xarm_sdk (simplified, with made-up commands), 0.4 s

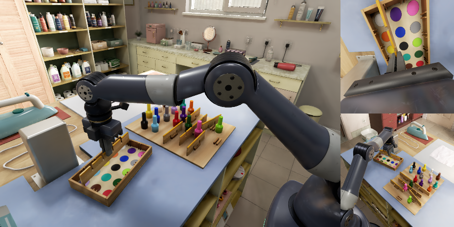R 648 263 72, 0 -1 -100, -97 -25 0, 3. Base. Camera 205 499 492, 53 -68 -51, -78 -63 2
arm.set_servo_cartesian([648.3, 263.1, 72.2, -179.8, -0.5, -75.8])
arm.set_gripper_position(23)
base.move(0.0, 0.0, 0.0)

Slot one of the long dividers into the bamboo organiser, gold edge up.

arm.set_servo_cartesian([648.1, 263.1, 42.2, -179.9, -0.4, -75.8])
arm.set_gripper_position(139)
base.move(0.0, 0.2, 0.0)
